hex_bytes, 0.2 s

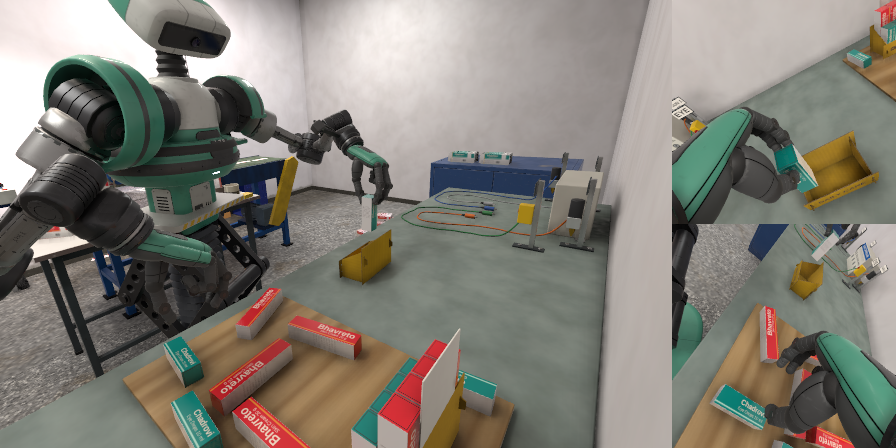R -228 265 414, 0 100 -5, 71 3 70, 48, tips 15 16 124, 24 78 125, 6 78 125, -10 40 66, -22 39 60. L 72 208 757, -2 97 -24, -80 12 58, 24, tips 15 -28 124, 24 -67 125, 7 -66 125, -10 -42 56, -22 -42 51. Base. Camera 376, -2 33 94, 100 5 0

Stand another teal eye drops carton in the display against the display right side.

8C371C88A796837809822800800800800800800800800800800800800800800800800800800800800800E78800800800800800800800800800800800800800800800800800800
